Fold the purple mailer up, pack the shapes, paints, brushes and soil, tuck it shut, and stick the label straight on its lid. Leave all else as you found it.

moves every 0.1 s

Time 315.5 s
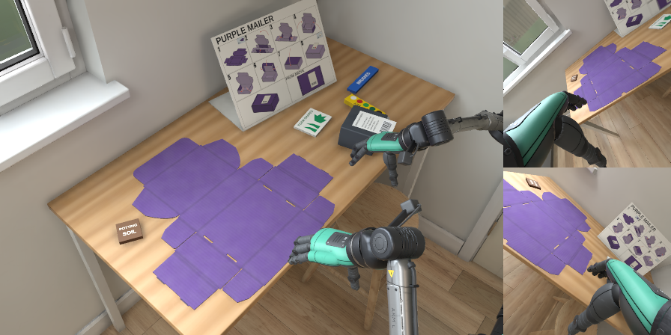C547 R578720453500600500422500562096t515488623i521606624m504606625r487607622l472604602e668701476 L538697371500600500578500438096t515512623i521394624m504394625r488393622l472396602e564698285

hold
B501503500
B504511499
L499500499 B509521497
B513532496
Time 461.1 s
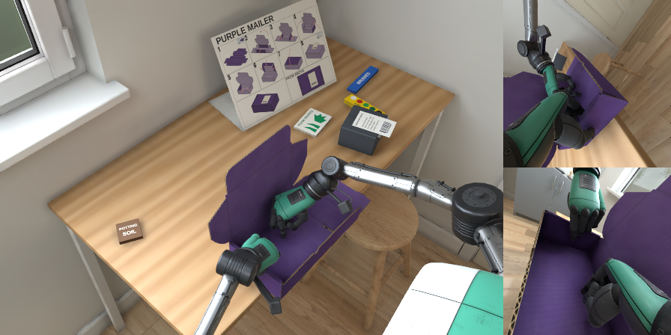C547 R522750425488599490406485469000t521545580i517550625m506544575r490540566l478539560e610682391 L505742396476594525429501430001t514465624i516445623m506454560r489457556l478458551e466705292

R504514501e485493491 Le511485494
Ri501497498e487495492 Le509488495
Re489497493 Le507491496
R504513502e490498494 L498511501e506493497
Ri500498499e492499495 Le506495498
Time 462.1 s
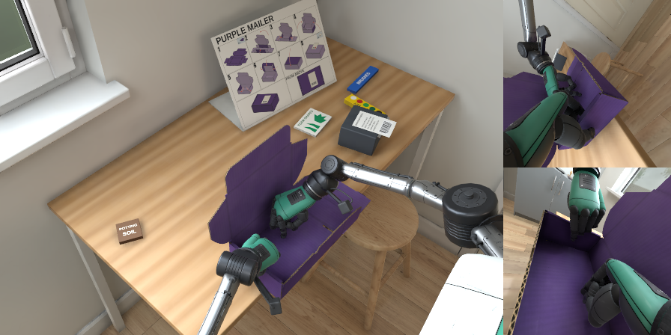C547 R522750425488599490406485469000t521545580i517549625m506544575r490540566l478539560e603677386 L505742396476594525428501430001t514465624i516445623m506454560r489457556l478458551e470696289

hold
Ri500500499
R505506501500499497500l500500499 L498510501t503484495i502509497m500501503
R508490499500496496500 L498507501t504478492i503514494
R511472500499496497500i500501500 L496504501i503515494
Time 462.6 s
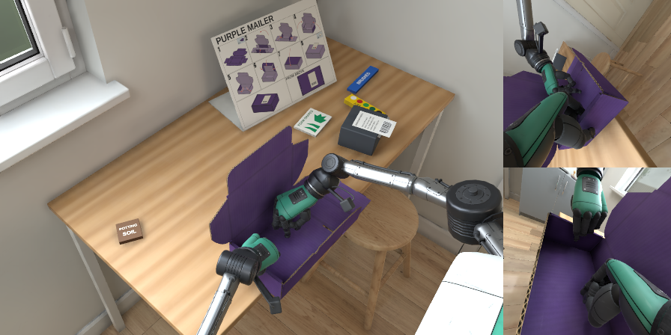C547 R524747425491599490407488466000t521544580i517547624m506544575r490540566l478539559e605675387 L505742396476594525428500430000t515465624i518446623m506454561r489457556l478458551e470696289

R512459503498499499500i500501500 L492503500499501500500t503477491m500501502
R516459507496504500500i500501500l500500501 L485502499500503500500i501515493
R519464512494510501500e522483501 L477502499500505500500t502479492i501517492
R519471516492514502500i500501500e521487499 L473502499500506499500
R516480515490516503500 L473501499500507500500
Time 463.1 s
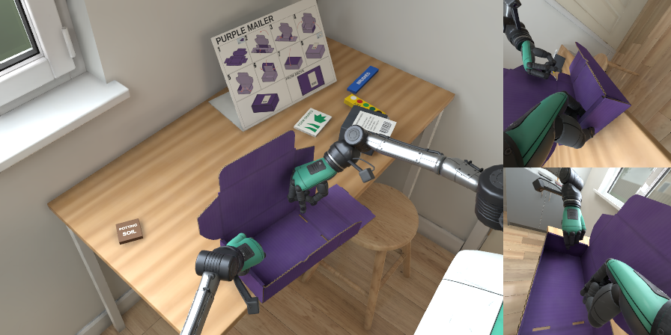C547 R533728430487598482403484482000t521544580i518546624m506544575r490540566l478539560e617666388 L496742396479594526423500436000t514464624i517445624m506454562r489457556l478458551e468695288

R512490511489515502500i500501500 L476501498500506500500
R507498508489515501500 L478501499500505500500
R503502506489515501500i500501500e506510498 L480501499500505500500
R501504505489515502500e506513498 L481501499500504500500
R502506505489515502500e506511498 L482501499500504500500
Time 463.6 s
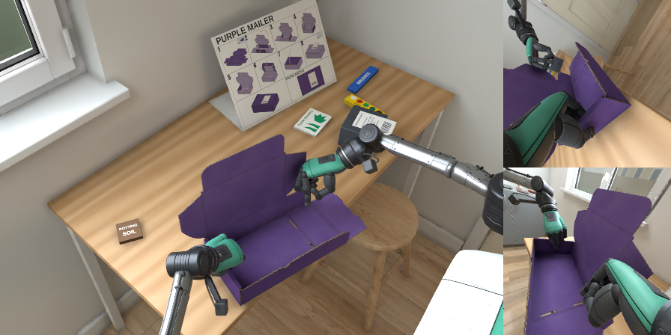C547 R535727434477592467403480513000t521544580i518545624m506544575r490540566l478539560e621669387 L485742395481594528418500443000t514464624i517445624m506454562r489457556l478458551e467693287

R502506505488515501500i500501500e505509498 L482501499500504500500
R502505505488515501500e506509497 L482501499500505500500
R502505504489514501500e507509497 L482501499500505500500
R501505504489514501500 L483501499500504500500
R502506504489515501500 L482500499500504500500
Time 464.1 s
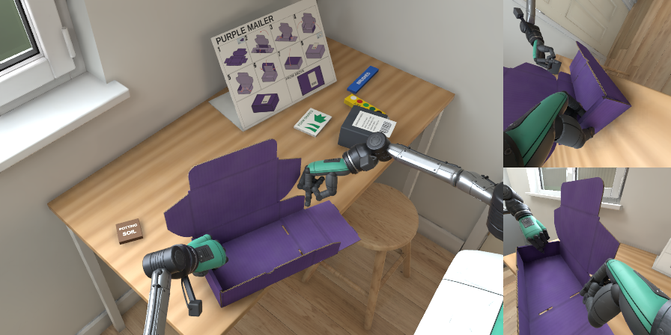C547 R536730436465583456411485542000t521544580i518545624m506544575r490540566l478539560e624674385 L476742395483594529413500450000t514464624i517445624m506454562r489457556l478458551e466692288

R502505504489515502500 L482500499500504500500
R502505504489515502500 L482500499501504500500
R502505504489515501500e508507497 L482500499501504500500
R502505504489515501500e509509495 L482500499500504500500
R501506503489515501500e508507496 L483500499500505500500
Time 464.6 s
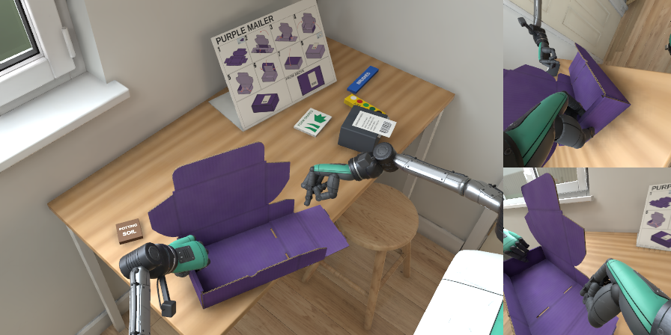C547 R536732438450572452426494568000t521544580i518545624m506544575r490540566l478539560e629677383 L467743395486594530410500457000t514464624i517445624m506454562r489457556l478458551e467690291

R502505504489514501500 L482500499500505500500
R502504503491512501500 L485500499500504500500
R501502501495507501500 L492500500
hold
R500500500
hold
Lt502487496i501510496
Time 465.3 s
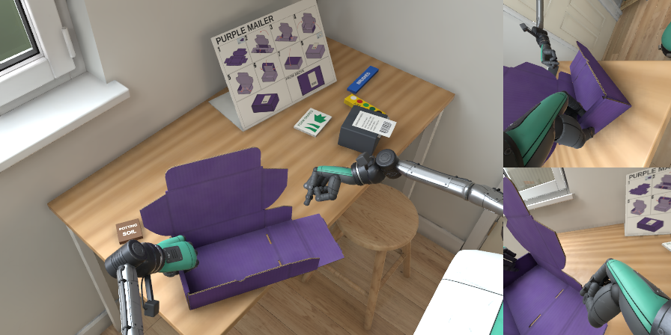C547 R536733439443566452437501577000t521544580i518545624m506544575r490540566l478539560e632677382 L462743394487594531408500461000t514465624i516445624m506455562r489457556l478458551e469687294

Lt500498499i500502499
Lt500501500i500499500
Lt500501500i500498500
Lt500501500i500498500
Lt500502500i500498500
Lt501508500i500491501m500500502r500501502l500501502
Lt501509500i499489501m500500505r501503504l501502503
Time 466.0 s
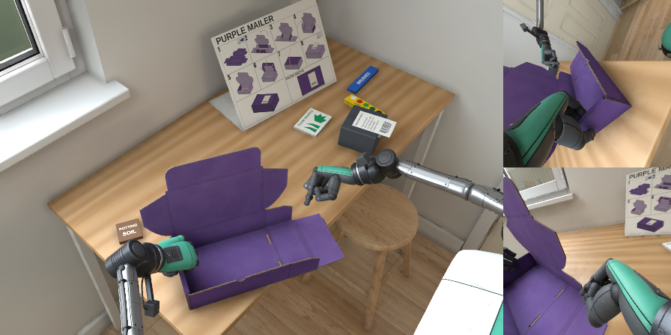C547 R536733439443566452437501577000t521544580i518545624m506544575r490540566l478539560e632677382 L462743394487594531408500461006t514469624i516440624m506455562r489458557l478458551e469687294

Lt501507500m500501511r500502506l501502506
Lm500501509r500501504l500501503
Lm500502511
Lm499500510r500500502l500500502
Lm499499510
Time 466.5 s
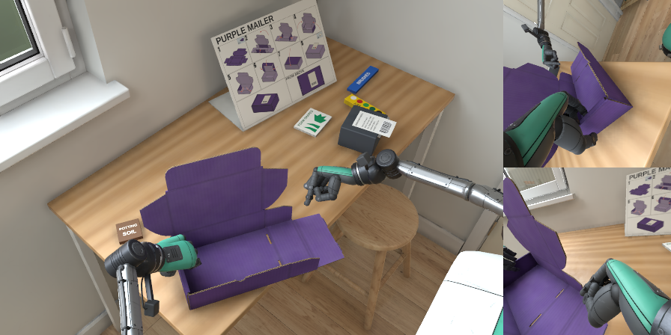C547 R537733438443566452437501577000t521544580i518545624m506544575r490540566l478539560e632677382 L462741394487594532408501461016t514476624i516431625m507458570r490460562l478460556e468687294

Lm499498509r500500502
Lm500497509r500500502l501500502
Lm500496509r500500502
hold
Lm500496508l500501501
L501500501t501502500i500498500m500495508
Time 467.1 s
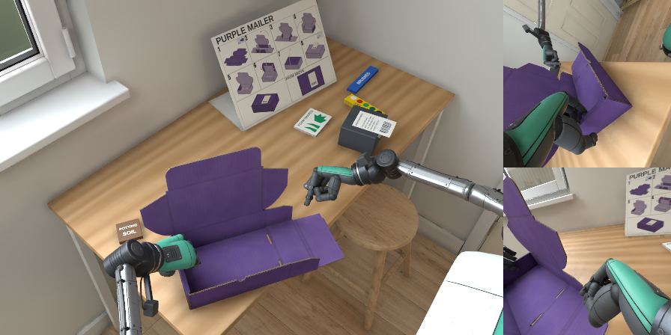C547 R536733438443566452437501577000t521544580i518545624m506544575r490540566l478539560e632677382 L462741394487594532408501461017t514476624i516431625m506458574r490460566l479461559e468687294

L501482501
L502466499499498501500t500505500i499495500
L506458493498494500500t500507500i499492500m500501497
L511466490496490498500m500502494e485492484
L513483498494486495500t500504500m500504495e494493495
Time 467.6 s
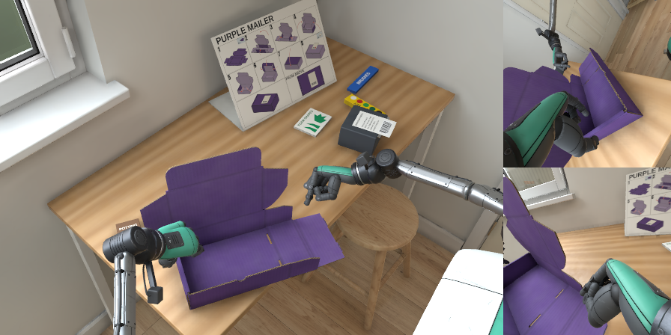C547 R537733439443566452437501577000t521544580i518545624m506544575r490540566l478539560e632677382 L464726392485595528411500454029t515483624i515423625m506455578r490460566l478461560e462683289

L513496507492485493500m500502496
L513501512491485492500
L513502512491484492500
L513501511492484493500
L512501511492484493500
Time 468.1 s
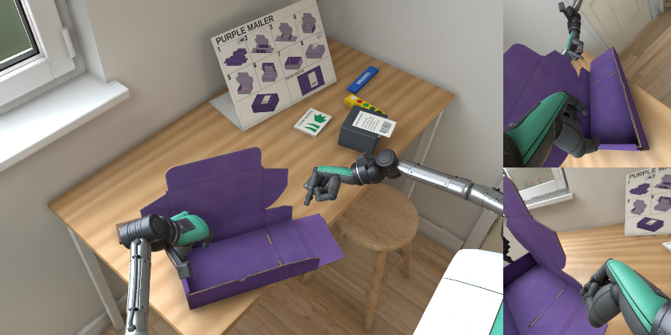C547 R536733439443566452437501577000t521544580i518545624m506544575r490540566l478539560e632677382 L471726396493599509428501430030t515484624i515422625m506457574r490460566l478461560e466681295

L511503510492484493500
L511507510494484494500
L510513509497482497500
L508518508498481499500
L507520507500481500500
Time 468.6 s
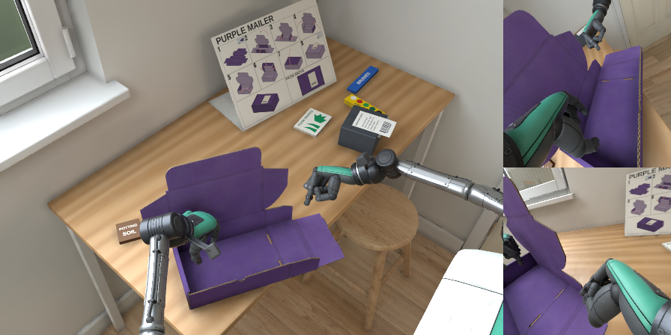C547 R536733439443566452437501577000t521544580i518545624m506544575r490540566l478539560e632677382 L477731401501600498454499411030t515484624i515422625m506457574r490460566l478461560e470683298

L507517506501484500500
L504510503500491500500
L501503501500497500500
hold
hold
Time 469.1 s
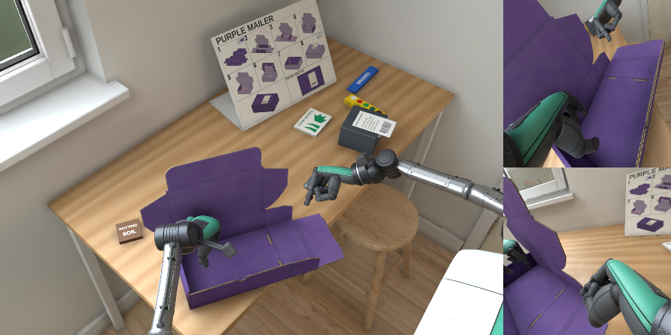C547 R536733439443566452437501577000t521544580i518545624m506544575r490540566l478539560e632677382 L479736403501600499468499405030t515484624i515422625m506457574r490460566l478461560e470685297

Rt500500501i499502501
Rt500500511i498514504
Rt497487534i497530505
Rt495460543i496548502l501500500
Rt495450530i499545497
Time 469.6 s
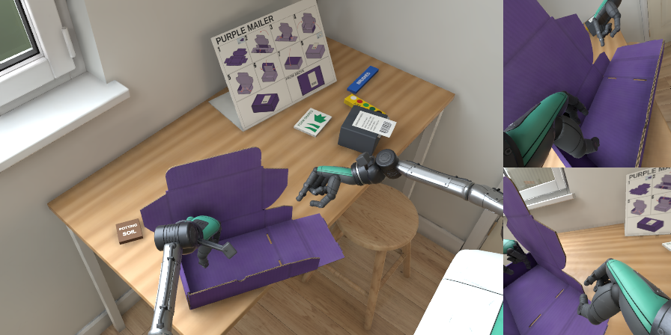C547 R536733439443566452437501577026t517521621i514581629m506544575r490540566l478539560e632677382 L479736403501600499468499405030t515484624i515422625m506457574r490460566l478461560e470685297

Rt497459510i500534495
Rt499477499
hold
hold
hold
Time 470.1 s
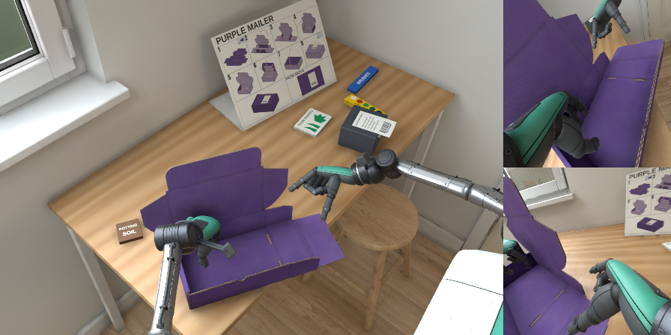C547 R536733439443566452437501577071t515488623i515606624m506544575r490540566l478539560e632677382 L479736403501600499468499405030t515484624i515422625m506457574r490460566l478461560e470685297

R501499497500503500500t500499500 L501512499500503500500
R501499493500506500500 L502525499500506500500
R501499491500508500500 L503531498500508500500
R501499492500507500500 L502528499500507500500
R501499495500504500500 L502518499500504500500
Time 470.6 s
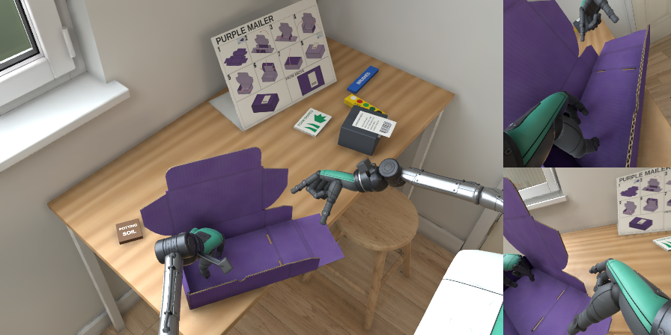C547 R537733436438566458445501584072t515488623i515606624m506544575r490540566l478539560e638675380 L480749402501600498458499409030t515484624i515422625m506457574r490460566l478461560e474689299

hold
hold
hold
L500500500
L500503500
L500505500
